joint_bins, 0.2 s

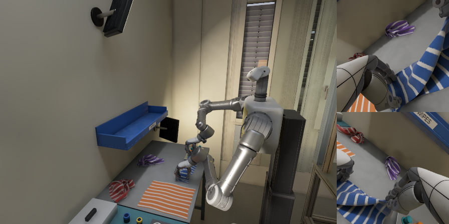R joints 66 46 -84 129 -155 89 -79, 485 -100 124, 10 -1 -99, 99 0 10, 0, tips 17 41 135, 25 52 135, 7 54 136, -11 52 132. L joints 21 26 -65 115 -6 -87 73, 491 61 25, 1 0 -100, -100 0 -1, 40, tips 14 -22 134, 25 -79 136, 7 -79 135, -11 -80 131. Torso joints 851. Base. Camera 216 1178 831, 31 -91 -28, -95 -32 -1

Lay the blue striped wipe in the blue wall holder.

128 128 128 128 128 128 128 0 128 128 128 128 128 128 128 128 128 128 128 128 128 128 128 126 127 129 128 99 128 128 128 128 128 128 128 128 128 128 128 128 128 128 128 128
